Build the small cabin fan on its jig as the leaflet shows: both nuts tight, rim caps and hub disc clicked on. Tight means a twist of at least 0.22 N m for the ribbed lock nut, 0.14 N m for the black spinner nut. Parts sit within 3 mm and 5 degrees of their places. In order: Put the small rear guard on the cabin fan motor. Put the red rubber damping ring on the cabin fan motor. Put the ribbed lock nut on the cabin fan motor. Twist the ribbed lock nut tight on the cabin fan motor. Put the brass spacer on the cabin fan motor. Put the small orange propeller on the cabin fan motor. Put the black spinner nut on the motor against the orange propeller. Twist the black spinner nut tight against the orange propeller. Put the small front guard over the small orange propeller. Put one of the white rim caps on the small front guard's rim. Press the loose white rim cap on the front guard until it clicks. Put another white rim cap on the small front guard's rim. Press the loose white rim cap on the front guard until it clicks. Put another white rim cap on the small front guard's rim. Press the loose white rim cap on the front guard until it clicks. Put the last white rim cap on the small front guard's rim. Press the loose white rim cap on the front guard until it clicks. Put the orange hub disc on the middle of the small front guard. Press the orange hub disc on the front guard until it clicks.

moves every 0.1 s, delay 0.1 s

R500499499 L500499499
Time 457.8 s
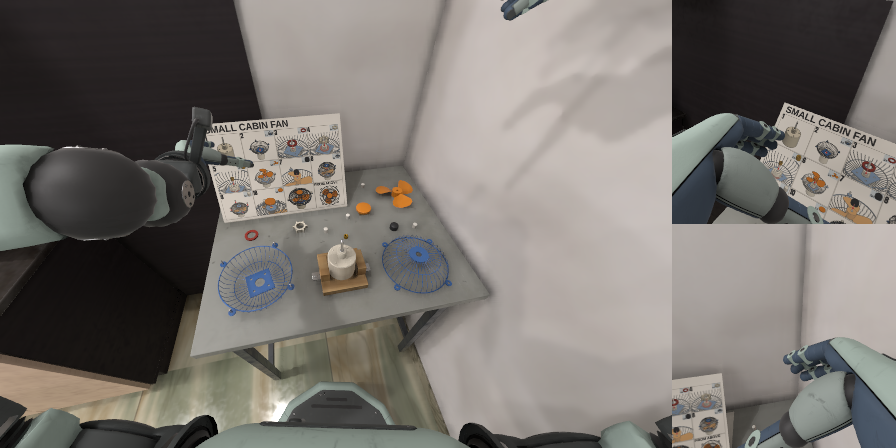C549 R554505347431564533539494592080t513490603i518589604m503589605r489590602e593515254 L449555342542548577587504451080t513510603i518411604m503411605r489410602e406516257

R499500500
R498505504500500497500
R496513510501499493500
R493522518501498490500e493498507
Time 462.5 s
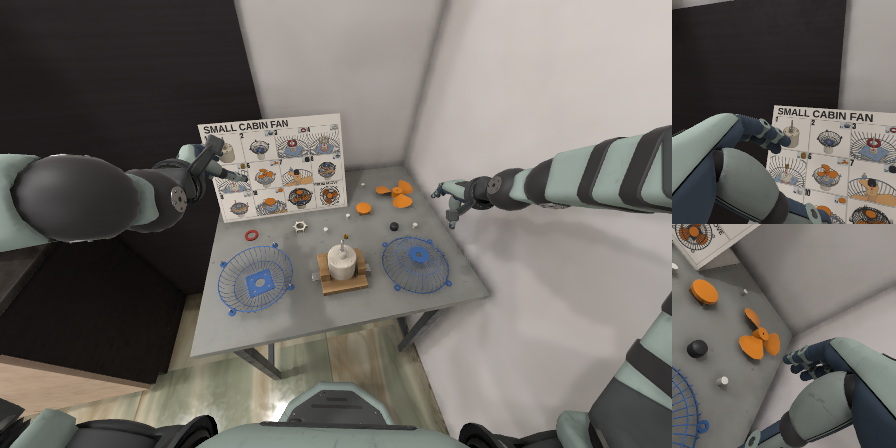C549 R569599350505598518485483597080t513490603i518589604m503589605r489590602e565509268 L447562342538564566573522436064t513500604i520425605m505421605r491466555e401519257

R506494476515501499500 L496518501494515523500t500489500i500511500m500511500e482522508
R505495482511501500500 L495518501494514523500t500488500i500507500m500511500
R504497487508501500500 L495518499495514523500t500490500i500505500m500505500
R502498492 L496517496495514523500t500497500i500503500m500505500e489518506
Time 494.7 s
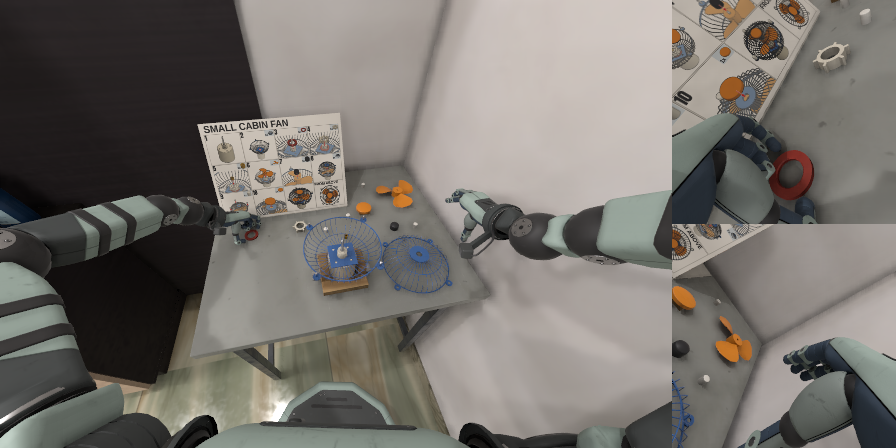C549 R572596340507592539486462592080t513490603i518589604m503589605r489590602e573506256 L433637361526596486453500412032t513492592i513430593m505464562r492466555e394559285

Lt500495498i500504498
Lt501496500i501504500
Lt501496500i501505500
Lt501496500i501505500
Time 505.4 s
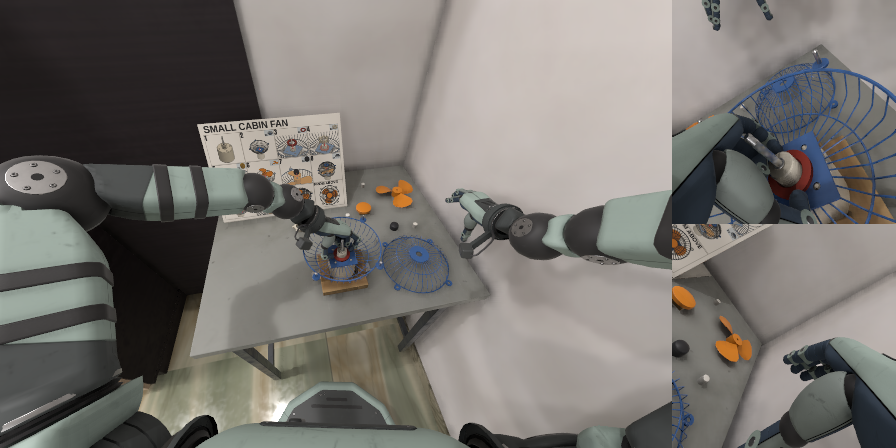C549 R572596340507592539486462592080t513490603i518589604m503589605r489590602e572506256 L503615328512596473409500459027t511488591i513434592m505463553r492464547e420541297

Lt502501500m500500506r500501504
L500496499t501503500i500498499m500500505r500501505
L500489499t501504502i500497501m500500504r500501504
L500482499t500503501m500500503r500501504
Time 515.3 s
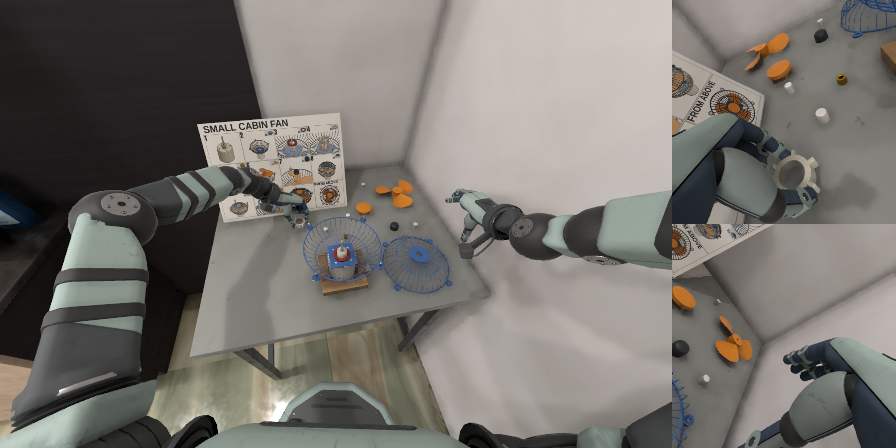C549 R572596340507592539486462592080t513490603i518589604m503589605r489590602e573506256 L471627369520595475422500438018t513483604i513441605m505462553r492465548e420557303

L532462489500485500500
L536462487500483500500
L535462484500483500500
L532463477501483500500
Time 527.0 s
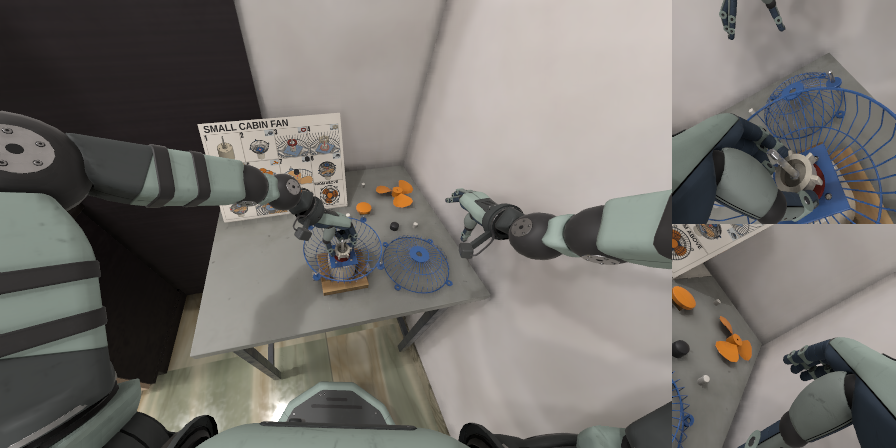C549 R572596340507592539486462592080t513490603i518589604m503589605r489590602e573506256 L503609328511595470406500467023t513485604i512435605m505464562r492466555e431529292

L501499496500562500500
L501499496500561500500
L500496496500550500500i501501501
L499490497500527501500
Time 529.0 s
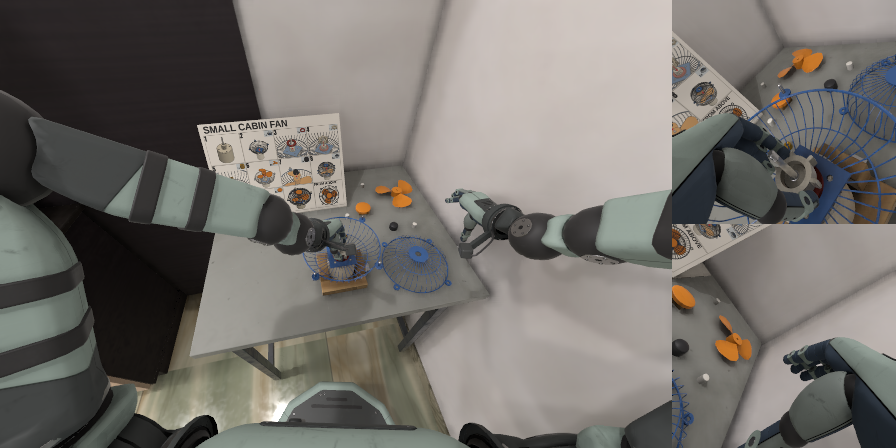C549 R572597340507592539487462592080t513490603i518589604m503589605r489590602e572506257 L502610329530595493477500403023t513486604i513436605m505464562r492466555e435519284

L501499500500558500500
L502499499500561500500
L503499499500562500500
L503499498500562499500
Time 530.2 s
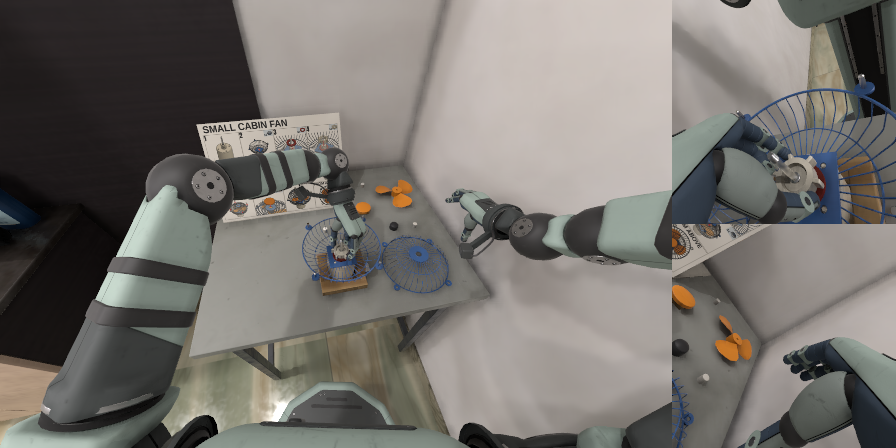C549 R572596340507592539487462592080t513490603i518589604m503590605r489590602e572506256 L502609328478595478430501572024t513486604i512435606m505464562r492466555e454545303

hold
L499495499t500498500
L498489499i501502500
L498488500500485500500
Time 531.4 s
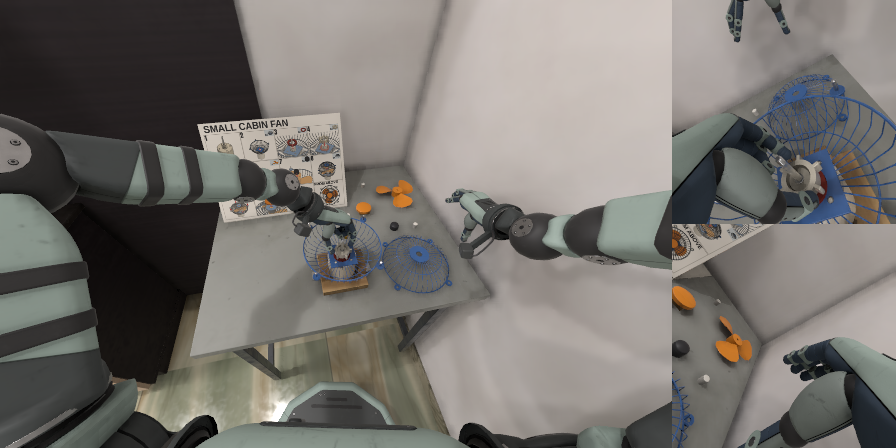C549 R572596340507592539486462592080t513490603i518589604m503589605r489590602e573506256 L503606328517595473417499445023t513486604i513436605m505464562r492466555e427526288

L499500498501445500500e524482489
L500502499501455500500e526493501
L501508499501475500500
L500512500500500500500e505506508
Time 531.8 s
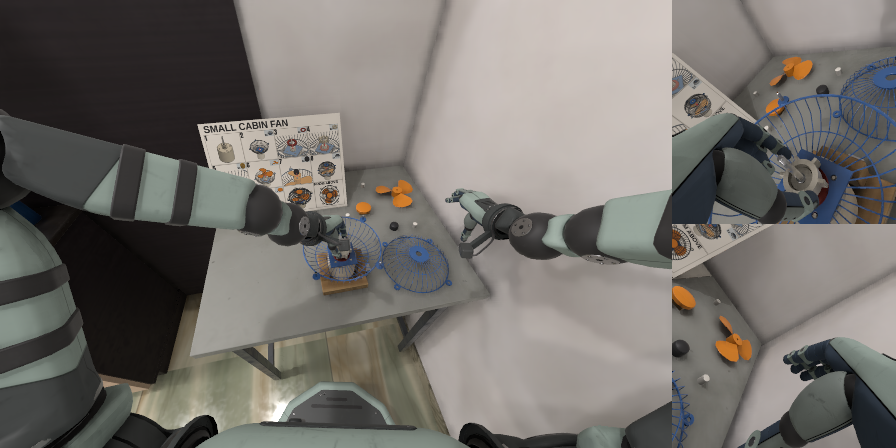C549 R572596340507592539487462592080t513490603i518589604m503589605r489590602e572506257 L502606329531595494480500402023t513486604i513436605m505464562r492466555e433519284

L499509500499526500500e488505503
L499502501500545500500e478509504
L501498500501555500500
L502499500500560499500
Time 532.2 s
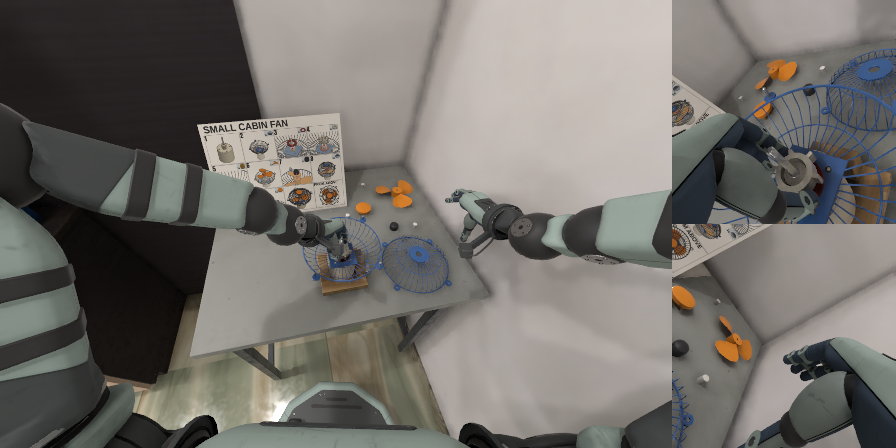C549 R572596340507592539486462592080t513490603i518589604m503589605r489590602e572506257 L503610329527595485453500411024t513486604i513435605m505464562r492466555e431521285

L502499499499562499500
L502499499500562500500i500502500
L503499497500561500500
L503500496500561500500
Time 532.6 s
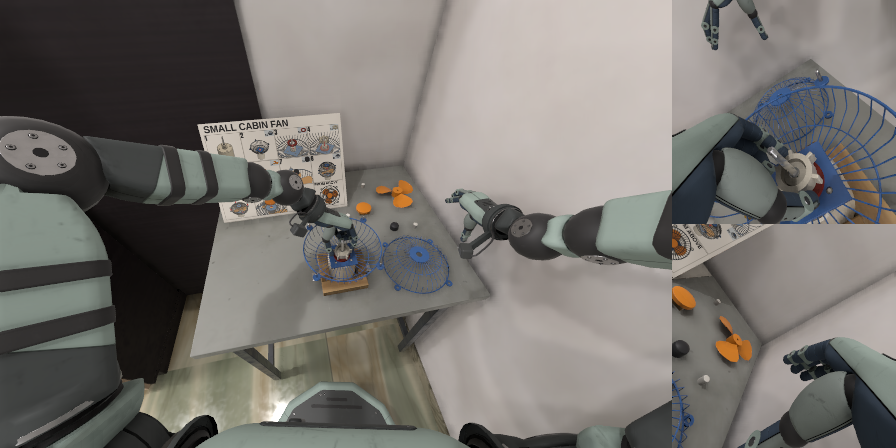C549 R572597340507592539486462592080t513490603i518589604m503589605r489590602e573506256 L503609328506595469402500480024t513486604i512435605m505464562r492466555e432531294

L501500495500562500500
L500498496500558500500i501501500
L499493497499536500500
L498488498499509501500
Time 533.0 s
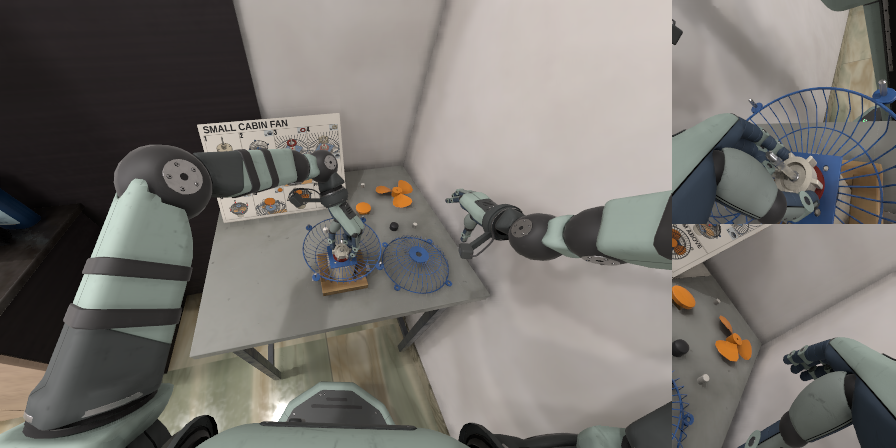C549 R572597340507592539487462592080t513490603i518589604m503589605r489590602e572506256 L502609328481595476422500563023t513486604i512436605m505464562r492466555e451542302

L497489499500477501500
L497494500500452500500
L496498500500441499500i500499500e447474483
L496499500500439500500e448476478
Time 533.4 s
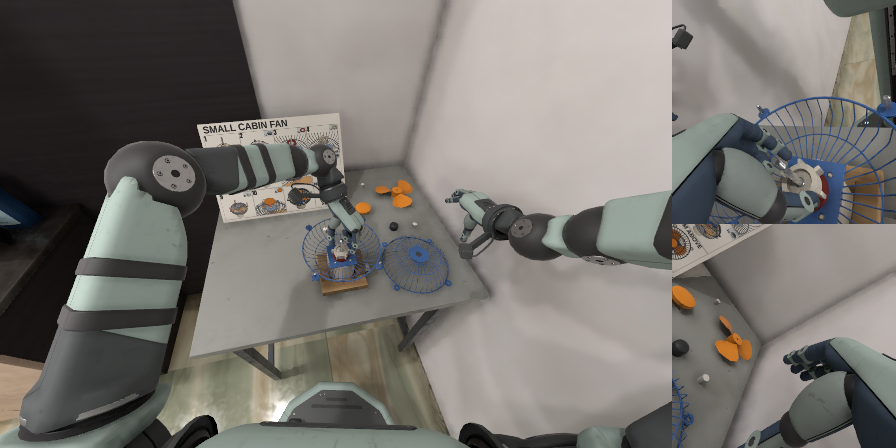C549 R571596340507592539486462592080t513490603i518589604m503589605r489590602e572506256 L502606328486595472410500543023t513486604i513437605m505464562r492466555e445538300

L497499500500438500500
L498499500501439500500
L497499499501439500500
L497499499501440500500
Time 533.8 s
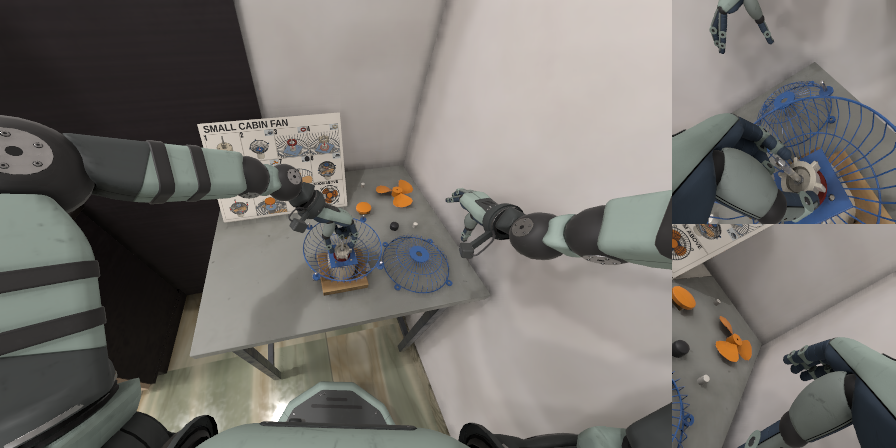C549 R572596340507592539486462592080t513490603i518589604m503589605r489590602e573506256 L503606328514595471410500457024t513486604i513436605m505464562r492466555e427527290

L498499499501443500500e518477484
L500500498501446500500e527486495
L501505498501463499500e524498505
L501511499501484499500e515505510
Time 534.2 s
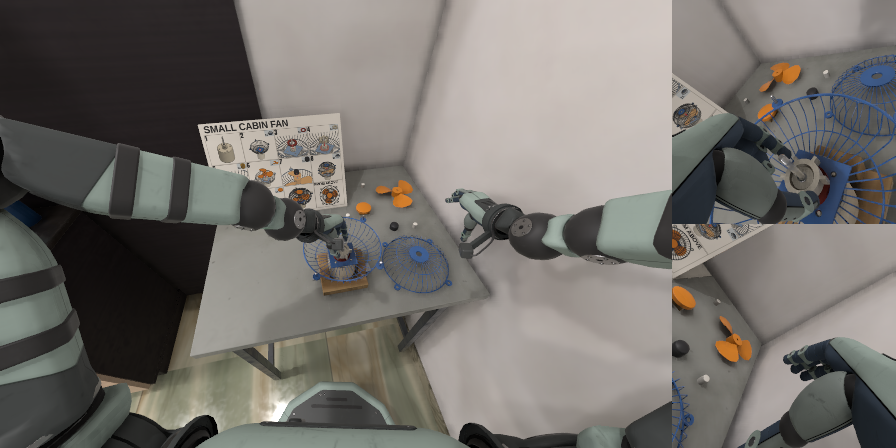C549 R572596340507592539486462592080t513490603i518589604m503590605r489590602e572506257 L502606329530595491473500404024t513486604i513436605m505464562r492466555e431519284

L500511501500511500500e498506506
L499506501500534501500e478510504
L500500500500548500500
L501499500500556500500i500501500
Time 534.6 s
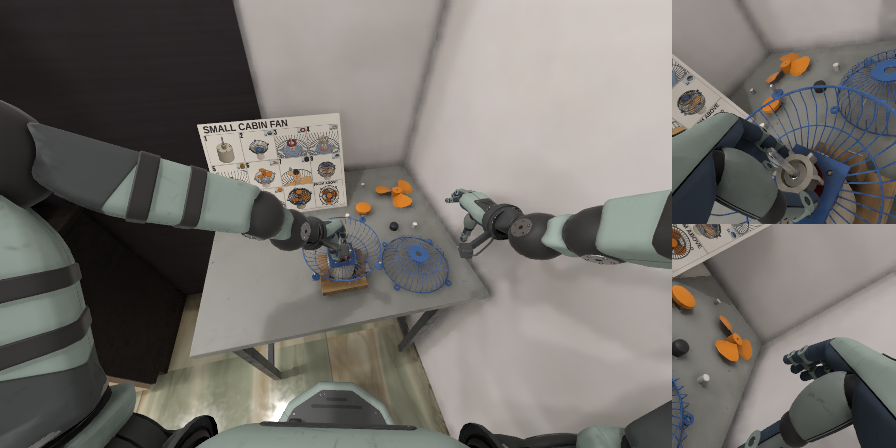C549 R572596340507592539486462592080t513490603i518589604m503589605r489590602e572506257 L502610329529595489465500407024t513486604i513435605m505464562r492466555e430521286

L501499500500560500500
L502500499500562500500
L503500498500562500500
L502500497500561500500i501502500
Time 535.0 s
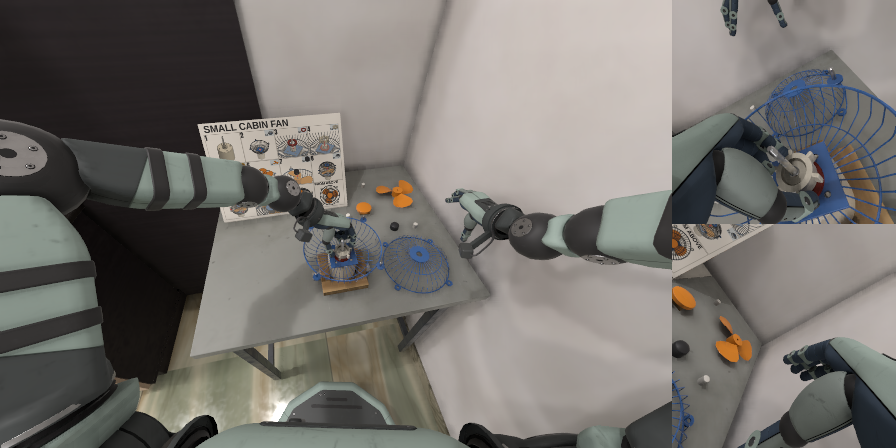C549 R572596340507592539486462592080t513490603i518589604m503589605r489590602e573506256 L503609328511595471406500465024t513486604i512435605m505464562r492466555e428531293

L501499496499561500500i501502500
L501499495499561500500
L501497496500552500500
L500491497500529500500
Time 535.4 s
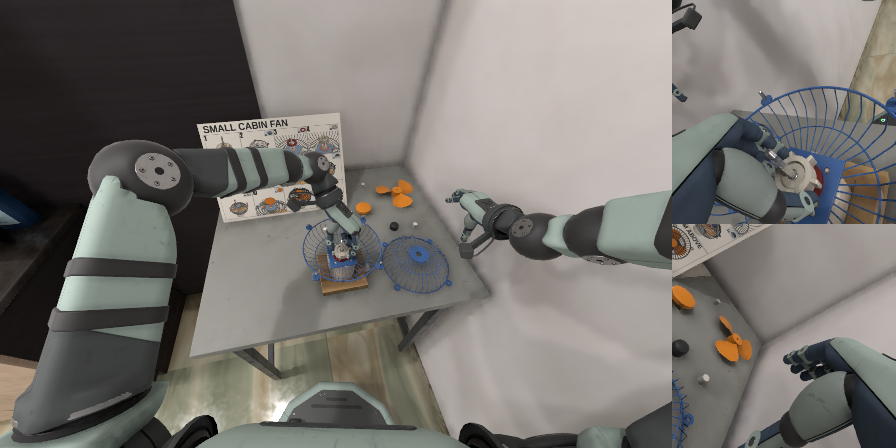C549 R572596340507592539487462592080t513490603i518589604m503589605r489590602e572506256 L502609328485595473414500551023t513486604i513436605m505464562r492466555e448541302

L498487498500500501500
L496491499500469500500
L495496500500448500500i500499500
L496498501500439500500
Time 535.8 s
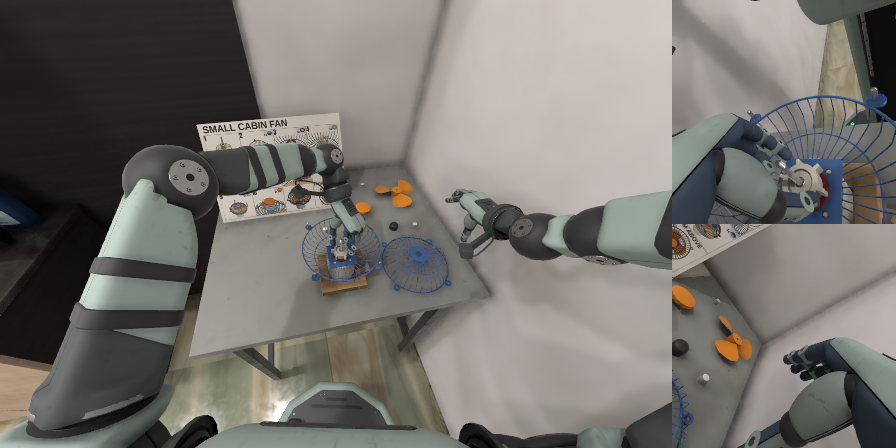C549 R571596340507592539487462592080t513490603i518589604m503589605r489590602e572506256 L502606328482595474417500557023t513486604i513437605m505464562r492466555e448540301

L497499500500438500500
L498499499500439499500
L498499499501439499500
L497499500501439500500
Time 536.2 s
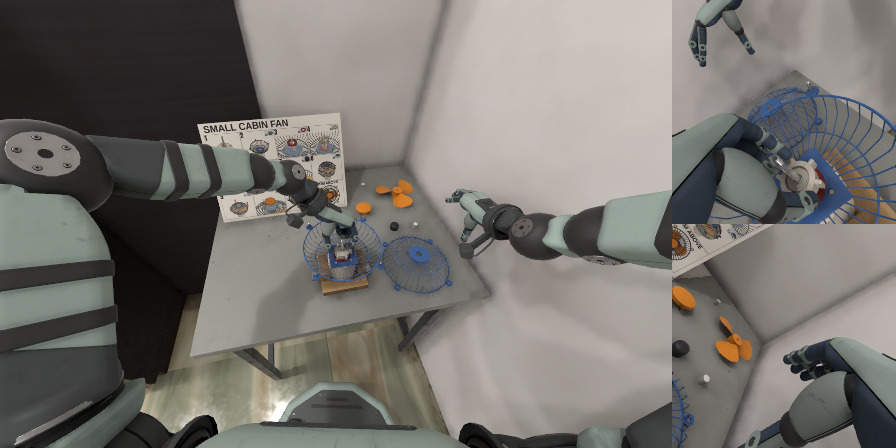C549 R572596340507592539486462592080t513490603i518589604m503589605r489590602e573506256 L503606328509595470404500472023t513486604i513436605m505464562r492466555e429529292

L497499499501441500500
L499499499501446499500e520480487
L500500499501451499500e532484493
L501505499501467500500
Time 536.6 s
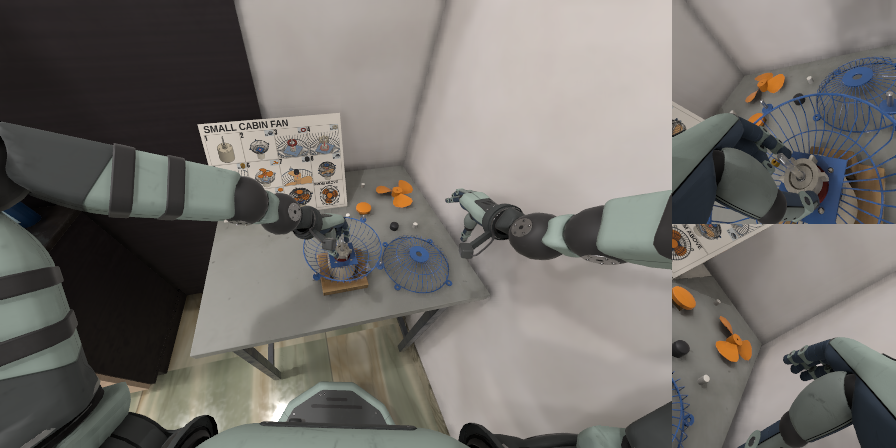C549 R572596340507592539486462592080t513490603i518589604m503590605r489590602e573506257 L502606328529595487458500409023t513486604i513436605m505464562r492466555e429520284

L501511499500487500500
L500511500499514500500e496505505
L499505501500537500500e479509505
L499500501500552500500e472517511
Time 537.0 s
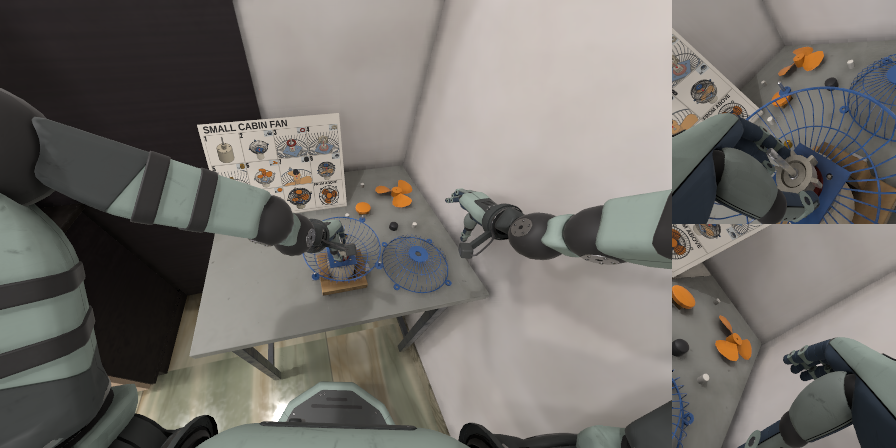C549 R571596340507592539487462592080t513490603i518589604m503589605r489590602e572506257 L502610329530595493478500402024t513486604i513435605m505464562r492466555e435519284

L501499500500558500500
L502499500500561500500i500501500
L503500499500562499500t499499500i500502500
L503500497500562499500
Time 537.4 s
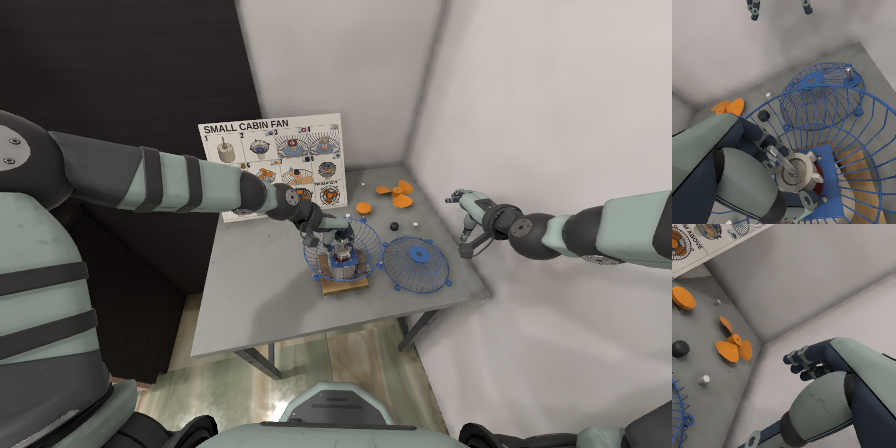C549 R572596340507592539486462592080t513490603i518589604m503589605r489590602e573506257 L503610329513595472409500458024t513486604i512435605m505464562r492466555e431529293

L502499496500562500500
L501499496500562500500
L501499496500561500500
L500499496500547500500
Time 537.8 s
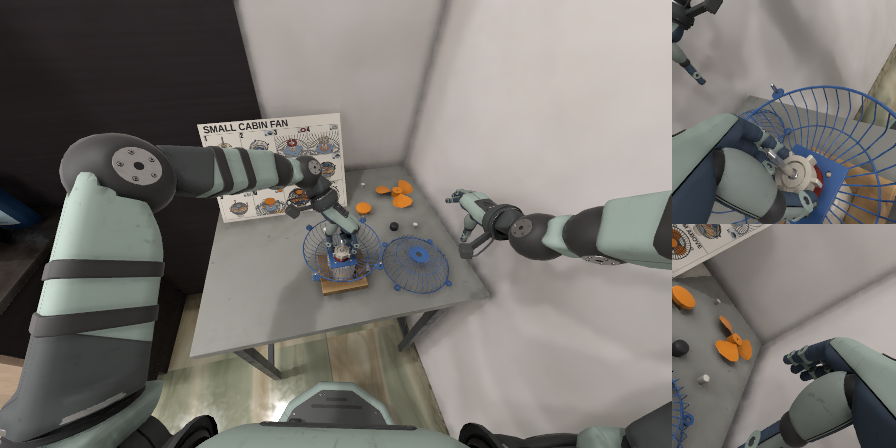C549 R572597340507592539487462592080t513490603i518589604m503589605r489590602e572506256 L502610328489595471407500536023t512485604i512436605m505464562r492466555e444538300

L499499497500524501500
hold
Lt501500500
L498500498499500500500i501501500
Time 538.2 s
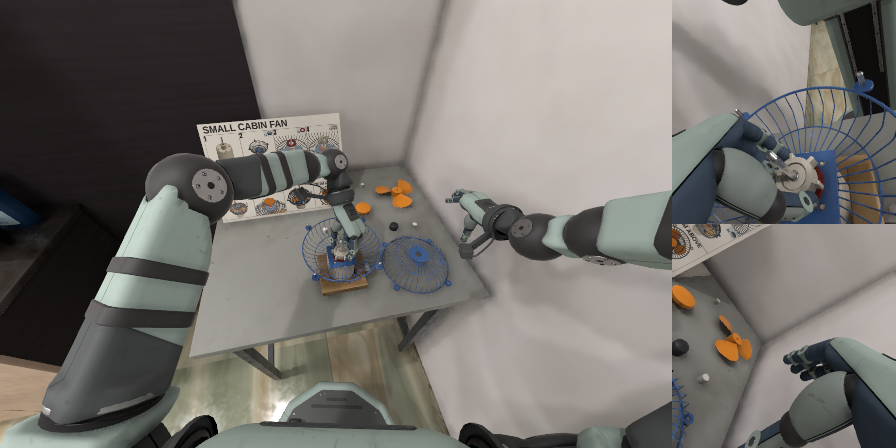C549 R571597340507592539487462592080t513490603i518589604m503589605r489590602e572506256 L502610328478595478430500571023t512486604i512436605m505464562r492466555e454544303

hold
L499499499500500500500
L499499499
hold
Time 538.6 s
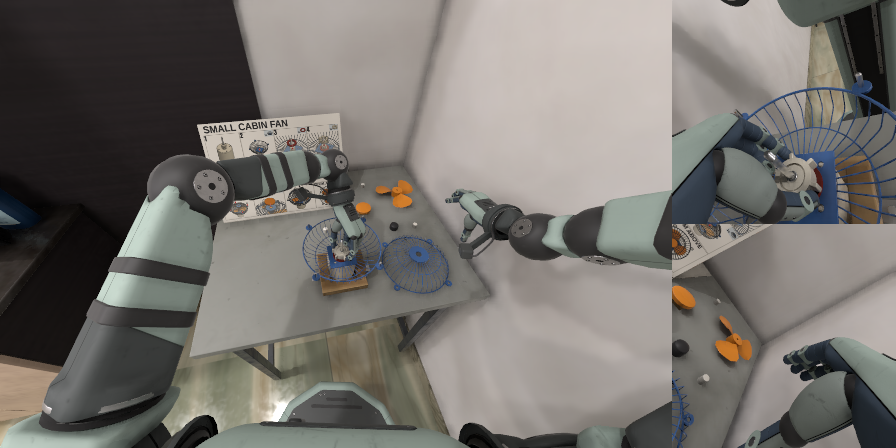C549 R572597340507592539487462592080t513490603i518589604m503590605r489590602e572506256 L502610328478595478430500572023t513486605i513436605m505464562r492466555e455545303

hold
L499494499e500497498
L500489499500496500500
L499490500500476500500
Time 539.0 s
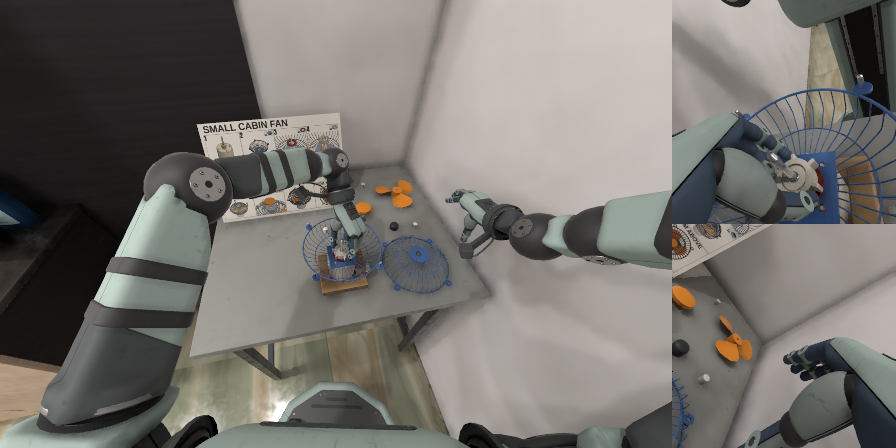C549 R572596340507592539487462592080t513490603i518589604m503590605r489590602e572506256 L502608328478595477430501571023t513486605i513436605m505464562r492466555e455544303

L498496500500453500500
L496499501501441500500i499499500
L496499500501439500500
L497498499500439499500
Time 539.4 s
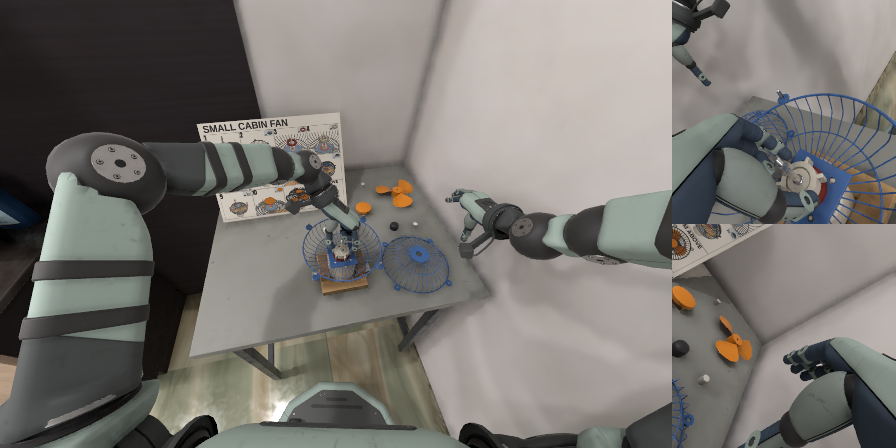C549 R572596340507592539486462592080t513490603i518589604m503589605r489590602e573506256 L503607328499595469400500501023t513486605i513436605m505464562r492466555e434534296

L498499499500439499500
L498499500501439500500
L498499499501440500500
L499499499501444499500
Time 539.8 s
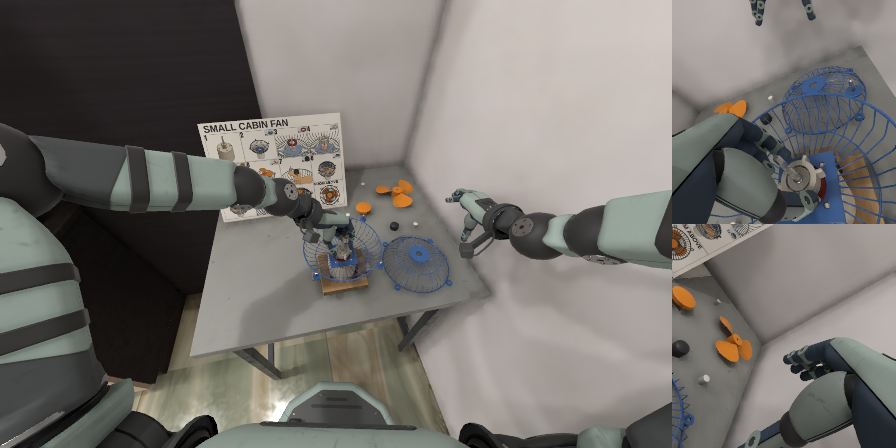C549 R572596340507592539486462592080t513490603i518589604m503590605r489590602e573506256 L503607328522595477428500430023t513486605i512436605m505464562r492466555e424528289

L500499498501448499500
L500503499501462500500
L501510499501481500500
L500512500500506500500e502505507
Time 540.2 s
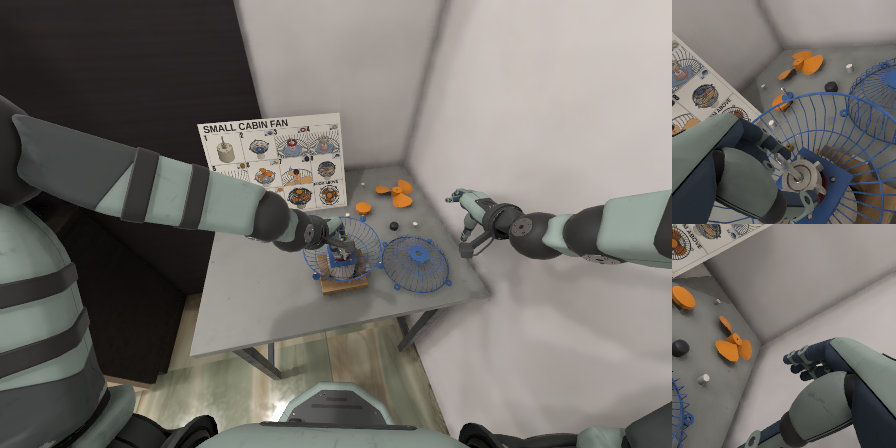C549 R572596340507592539487462592080t513490603i518589604m503589605r489590602e572506257 L502608329531595496485501401023t513486605i512436605m505464562r492466555e435518283

L499507501499531500500e483508506
L498501501500548500500e473514509
L500499500500557500500
L502499500500560500500t499500500i501501500
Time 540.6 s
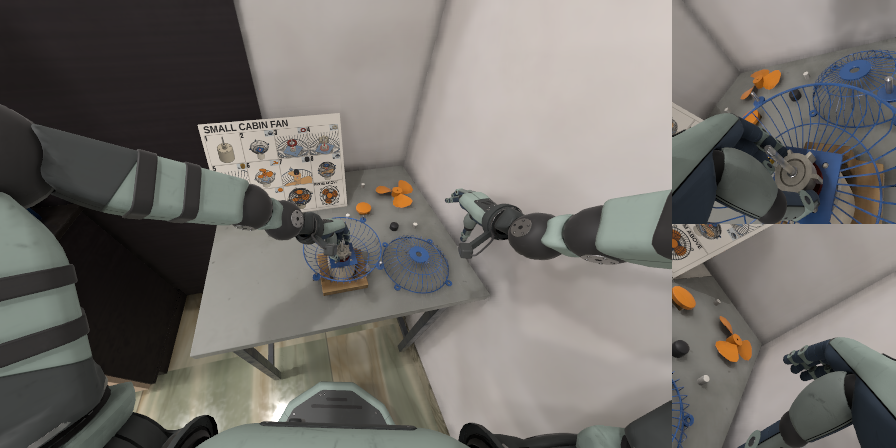C549 R572596340507592539486462592080t513490603i518589604m503589605r489590602e573506257 L503611329525595481441500419024t513486605i512435605m505464562r492466555e431521286

L503499499500562500500
L503499498500562499500i501502500
L502499497500562499500
L502500496500562500500i501502500
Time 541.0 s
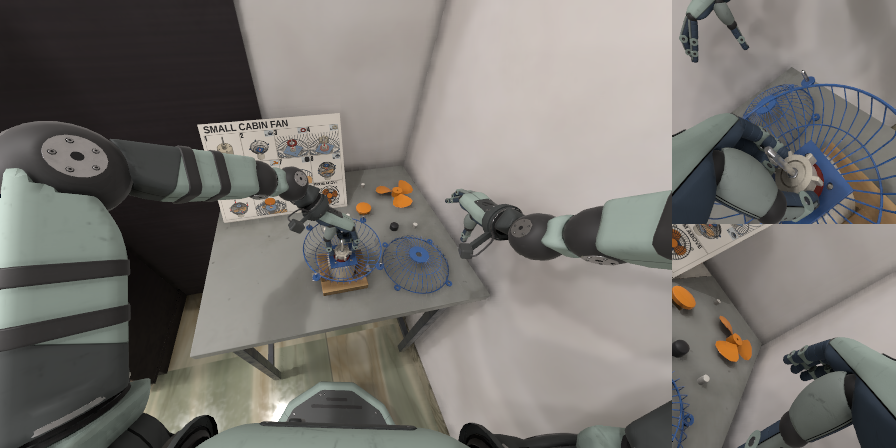C549 R572597340507592539487462592080t513490603i518589604m503589605r489590602e572506257 L503610328502595469400501496024t513486605i512435605m505464562r492466555e434532295

L501500496500561500500
L500497496500553500500
L499491497500531500500
L498487498500503501500t500499500
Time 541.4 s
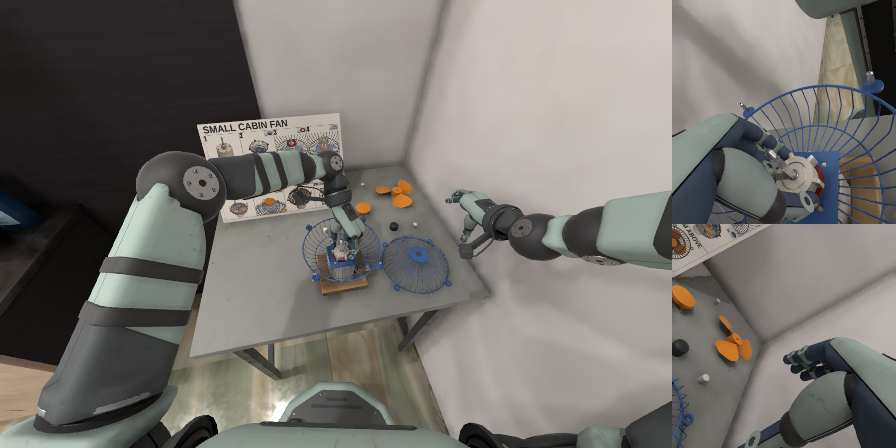C549 R572597340507592539487462592080t513490603i518589604m503589605r489590602e572506256 L502610328479595477428501569024t513486605i513436605m505464562r492466555e452544303

L497490499500472501500
L496496500500449500500e453477490
L496499501500440500500i499499500e445475483
L496499501500438500500
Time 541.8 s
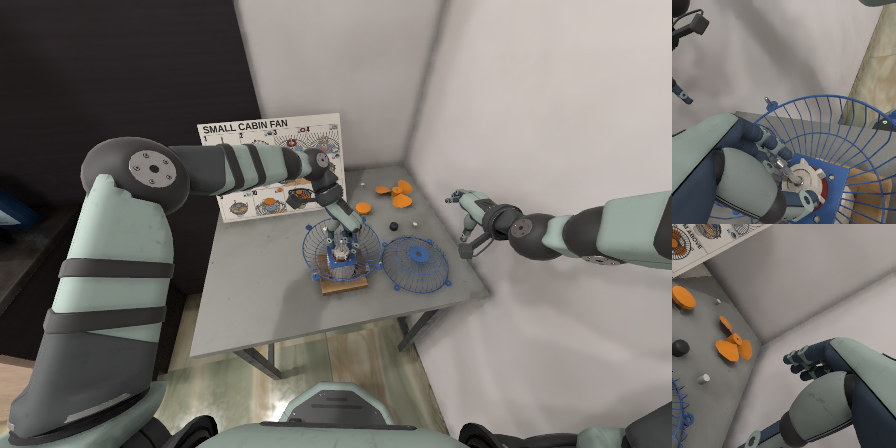C549 R571596340507592539486462592080t513490603i518589604m503589605r489590602e572506256 L502607328491595470404500529023t513486605i513437605m505464562r492466555e444538300

L497499500500439500500
L497499499500439500500
L498499499501439500500
L498499499501440500500
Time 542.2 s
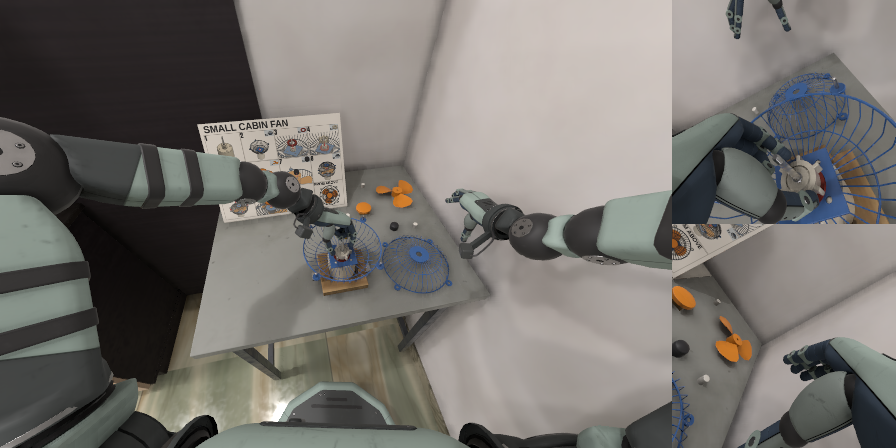C549 R572596340507592539486462592080t513490603i518589604m503589605r489590602e573506256 L503607328517595473417499444023t513485605i512436605m505464562r492466555e426528291

L499499499501443499500e520479486
L500501498501449499500e527489497
L500506499501467500500e523500507
L500511500501489500500e512506510
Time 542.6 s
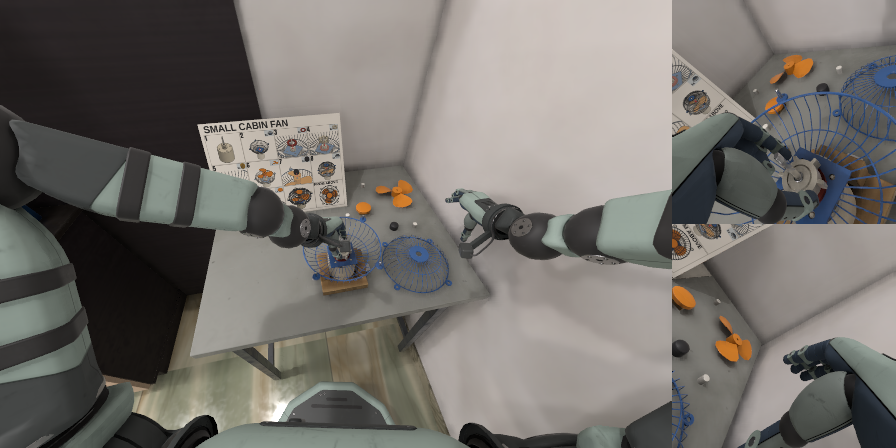C549 R572596340507592539487462592080t513490603i518589604m503589605r489590602e572506257 L503607329531595494481500402023t513485605i512436605m505464562r492466555e431520285

L500511500500515500500e495505504
L499505500500537500500e484505500
L500499500500551500500e478513505
L501498500500557500500
